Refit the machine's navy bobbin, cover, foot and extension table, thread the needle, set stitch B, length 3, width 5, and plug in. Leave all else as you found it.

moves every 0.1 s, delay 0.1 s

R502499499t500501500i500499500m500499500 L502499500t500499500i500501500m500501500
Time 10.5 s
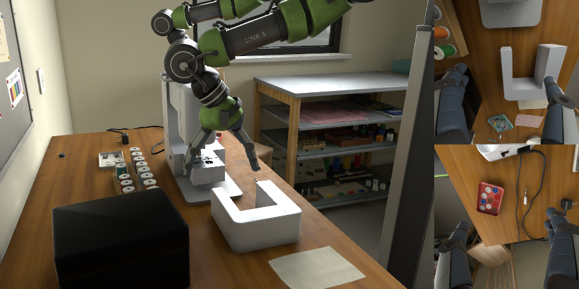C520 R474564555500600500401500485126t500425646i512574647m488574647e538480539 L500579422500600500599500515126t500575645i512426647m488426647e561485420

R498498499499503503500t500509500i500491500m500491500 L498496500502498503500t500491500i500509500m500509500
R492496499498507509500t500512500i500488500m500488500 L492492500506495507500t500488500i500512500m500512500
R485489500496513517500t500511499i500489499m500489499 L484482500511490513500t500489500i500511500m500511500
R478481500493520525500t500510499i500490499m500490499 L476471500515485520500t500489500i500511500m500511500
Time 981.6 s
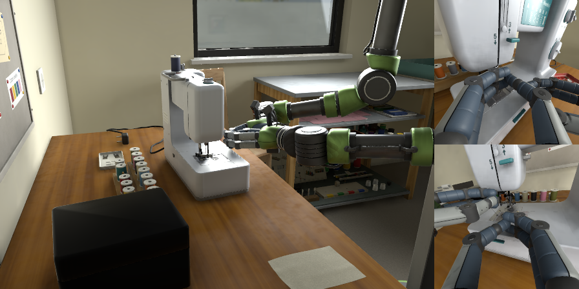C520 R509586482427512432433506574000t500498643i512502645m488502645e615551507 L506579470408512538538501593000t500504644i512497646m488498646e628551400

R491500507504497502500 L497511497498500498500
R491500506504497502500 L497511497498501498500
R490500503503497501500 L496510495497501498500
R489500498503497500500 L495508493496502499500
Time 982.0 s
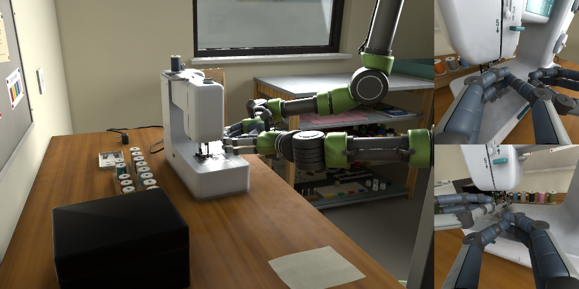C520 R506586485429513431430501572000t500498643i512502645m488502645e610551508 L505583469408515537538502592000t500504644i512497646m488498646e626551400

R488499495 L495508491495502499500
R489499493501497499500 L495507490495502499500
R492499495 L497505492
hold
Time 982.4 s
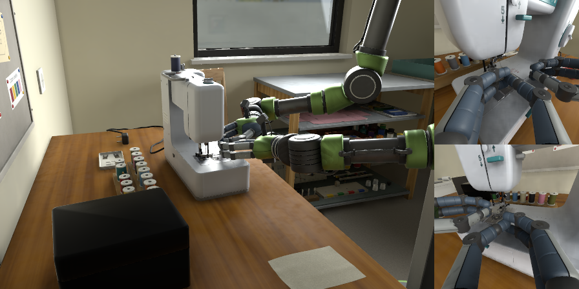C520 R502586484431515429428500569000t500498643i512502645m488502645e606551510 L503586467409518539540505591000t500504644i512497646m488498646e624551401

hold
hold
hold
hold
hold
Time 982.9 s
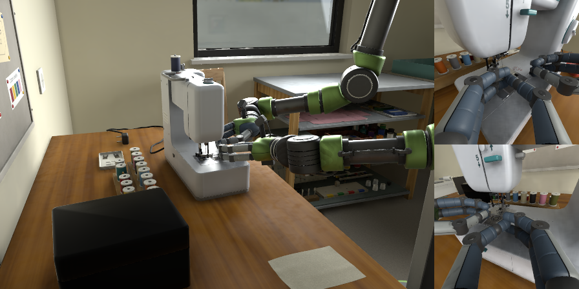C520 R501586483432515428427500569000t500498643i512502645m488502645e604550510 L502586466410519539541507591000t500504644i512497646m488498646e624551401

R499500497 L500499497499502500500
R497500494 L500499495498503500500
R495499492501499500500 L499499493498504500500
R494499491 L499499492498504499500
R494499491 L499499491498504499500
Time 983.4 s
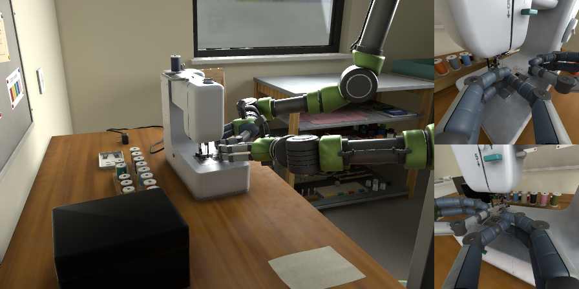C520 R501586482432515428427500568000t500498643i512502645m488502645e603550510 L502586465411519540542508590000t500504644i512497646m488498646e624551400

R494500491500499500500 L499499491498504499500
R495499491 L499499491498504500500
R495499491 L499499492498504500500
R496499494 L500500494
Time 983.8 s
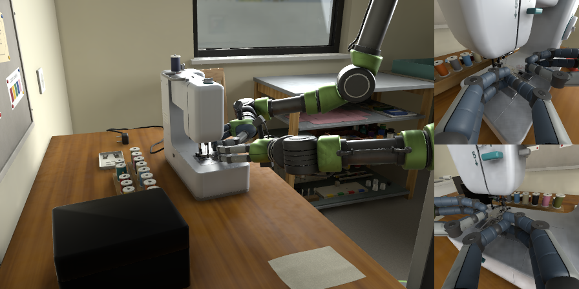C520 R498587479433516427426500568000t500498643i512502645m488502645e601550510 L502586463413521544547510588000t500504644i512497646m488498646e623551400

R498499496
hold
hold
hold
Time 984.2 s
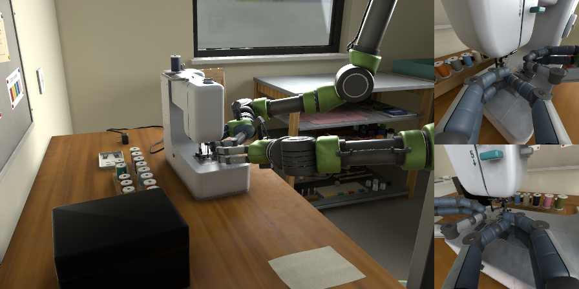C520 R497586478433516427426500567000t500498643i512502645m488502645e600550510 L501587461414522546549511587000t500504644i512497646m488498646e622550400

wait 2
R500499501
R500499502
R500499503
R500499503
hold
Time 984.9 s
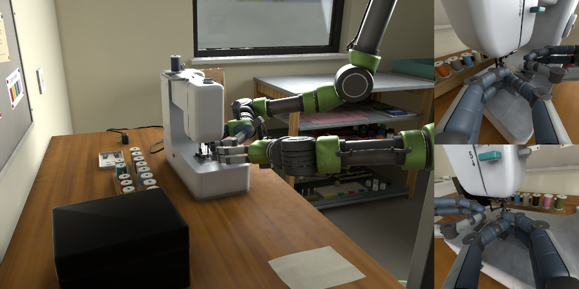C520 R497586479433516427426500567000t500498643i512502645m488502645e600550510 L501587461414522546549511587000t500504644i512497646m488498646e622550400

hold
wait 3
R500500501
R500500502
R499499503
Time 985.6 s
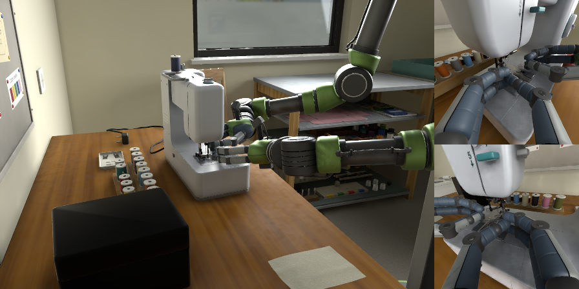C520 R496586479433516427426500567000t500498643i512502645m488502645e600550511 L501587461414522546549511587000t500504644i512497646m488498646e622550400

R500499503
R499499503
R500499503
R500499502
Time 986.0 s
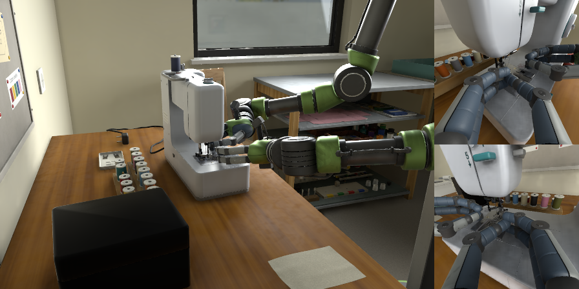C520 R496586480433516427426500567000t500498643i512502645m488502645e599549511 L501587461414522546549511587000t500504644i512497646m488498646e622550400

hold
hold
hold
hold
